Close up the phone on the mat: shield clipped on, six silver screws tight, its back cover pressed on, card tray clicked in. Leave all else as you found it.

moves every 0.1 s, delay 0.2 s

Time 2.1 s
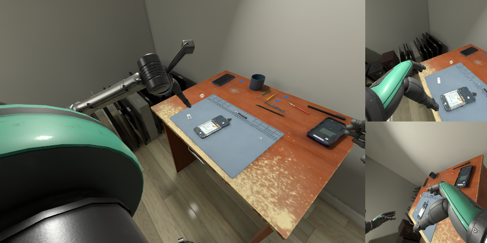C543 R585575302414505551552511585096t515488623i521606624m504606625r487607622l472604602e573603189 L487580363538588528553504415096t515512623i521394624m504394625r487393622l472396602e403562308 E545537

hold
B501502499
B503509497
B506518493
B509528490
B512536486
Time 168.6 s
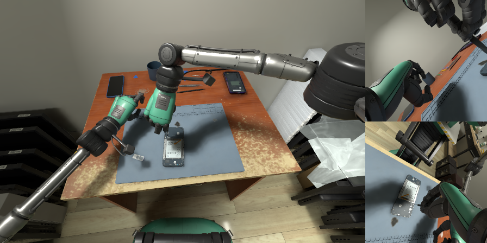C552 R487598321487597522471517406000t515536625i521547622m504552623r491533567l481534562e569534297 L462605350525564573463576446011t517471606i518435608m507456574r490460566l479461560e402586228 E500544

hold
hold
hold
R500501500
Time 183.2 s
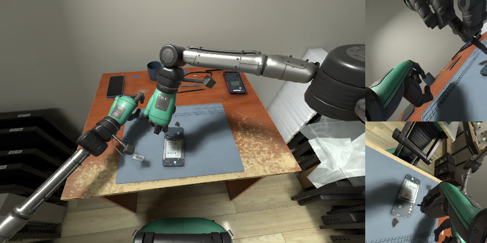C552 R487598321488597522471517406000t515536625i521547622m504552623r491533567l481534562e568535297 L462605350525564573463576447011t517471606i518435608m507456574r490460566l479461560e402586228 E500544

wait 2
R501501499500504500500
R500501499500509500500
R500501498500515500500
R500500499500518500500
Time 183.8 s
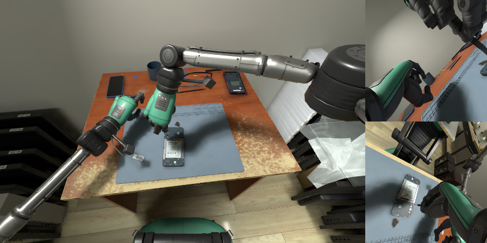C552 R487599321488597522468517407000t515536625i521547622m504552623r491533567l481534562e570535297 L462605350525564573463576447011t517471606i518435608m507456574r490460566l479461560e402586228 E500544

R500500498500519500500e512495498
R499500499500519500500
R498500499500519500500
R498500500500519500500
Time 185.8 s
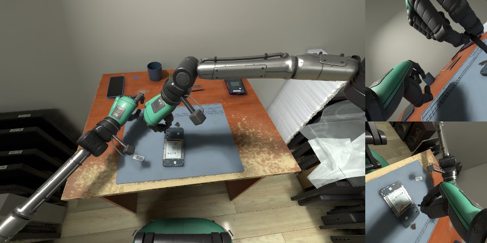C552 R486599320511597523405517472000t515536625i521547622m504551623r491533567l481534562e580527295 L462606350525564573463576447011t517471606i518435608m507456574r490460566l479461560e402586228 E500544

R499500500500520500500
R498500500500520500500
R498500501500520500500
R499500501500520500500
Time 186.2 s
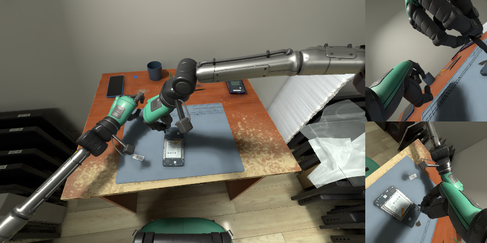C552 R486599320517597519402518499000t515536625i521547622m504551623r491533567l481534562e579523295 L462605350525564573463576447011t517471606i518435608m507456574r490460566l479461560e402586228 E500544

R499500501500520500500
R499500501500520500500
R499500501500520500500e492497502
R499500501500520500500
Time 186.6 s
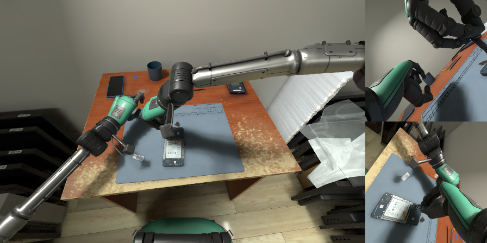C552 R486599320522597513406518529000t515536625i521547622m504551623r491533567l481534562e577522295 L462605350525564573463576447011t517471606i518435608m507456574r490460566l479461560e402586228 E500544

R499500501500519500500
R499500501500519501500
R499500501500517500500
R500500500500513500500
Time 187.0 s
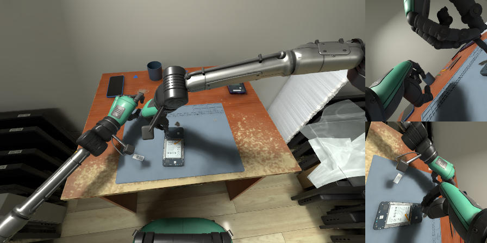C552 R485599321524597507416517551000t515536625i521547622m504552623r491533567l481534562e574521296 L462605350525564573463576447011t517471606i518435608m507456574r490460566l479461560e402586228 E500544

R500500500500507500500
R500501500500503500500
hold
hold
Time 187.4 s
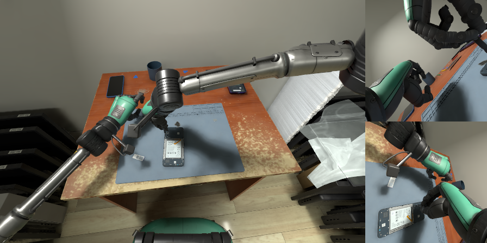C552 R485599321525597503425517563000t515536625i521547622m504552623r491533567l481534562e573522296 L462605350525564573463576447011t517471606i518435608m507456574r490460566l479461560e402586228 E500544

hold
R500500500500504500500
R501500500500509500500e494497501
R500500501500515500500
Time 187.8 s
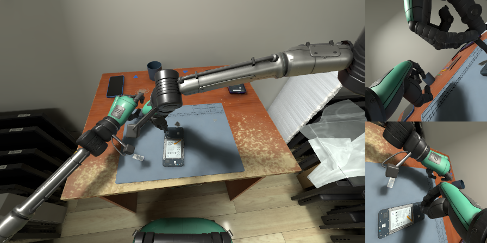C552 R485599321525597503426517565000t515536625i521547622m504551623r491533567l481534562e573522297 L462605350525564573463576447011t517471606i518435608m507456574r490460566l479461560e402586228 E500544

R500500501500518500500
R499500501500520500500
R500500501500520500500
R500500502500520500500
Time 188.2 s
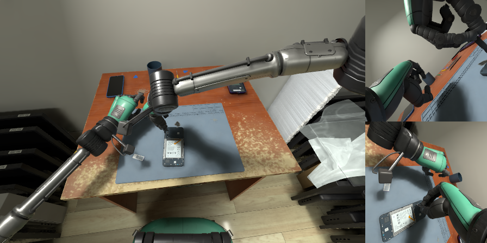C552 R485598321525597497443517580000t515536625i521547622m504551623r491533567l481534562e569522297 L462605350525564573463576447011t517471606i518435608m507456574r490460566l479461560e402586228 E500544

R500500501500519500500
R500500501500519500500e487500501
R500500501500519500500
R500500502500520500500
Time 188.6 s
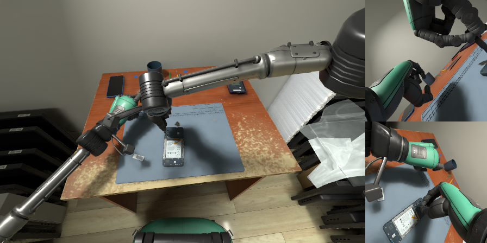C553 R485598321523597491464517592000t515536625i521547622m504551623r491533567l481534562e564523298 L462605350525564573463576447011t517471606i518435608m507456574r490460566l479461560e402586228 E500544

R500501501500520500500
R501500501500520500500
R501500501500519500500
R501500501500519500500e488502501
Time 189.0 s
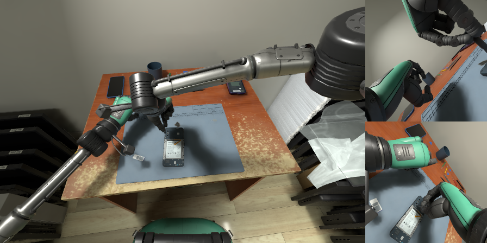C552 R485599322519597485494517598000t515536625i521547622m504551623r491533567l481534562e560525299 L462606350525564573463576447011t517471606i518435608m507456574r490460566l479461560e402586228 E500544

R500500501500519500500
R501500501500517499500
R500500501499513500500
R500500500499507500500
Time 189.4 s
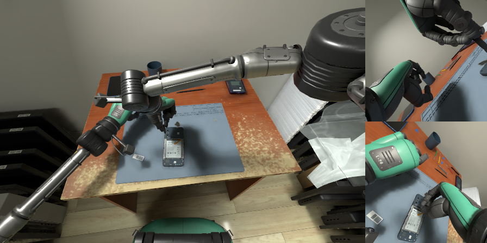C552 R485598322515597481517517597000t515536625i521547622m504552623r491533567l481534562e556525299 L462605350525564573463576446011t517471606i518435608m507456574r490460566l479461560e402586228 E500544

R501500500500503500500
hold
R500500500
hold
